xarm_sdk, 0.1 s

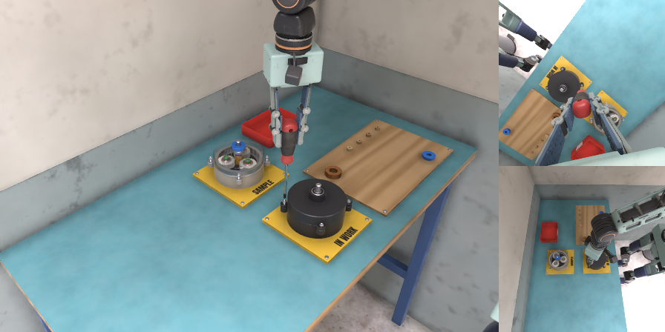R 544 141 1106, 0 0 -100, 56 83 0, 31. Base. Camera 83 720 1583, 56 -57 -60, -72 -70 -1
arm.set_servo_cartesian([544.0, 141.0, 1106.2, 179.8, 0.1, 146.0])
arm.set_gripper_position(189)
base.move(0.0, 0.0, 0.0)

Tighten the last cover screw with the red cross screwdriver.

arm.set_servo_cartesian([543.9, 140.8, 1105.4, 179.8, 0.1, 149.2])
arm.set_gripper_position(0)
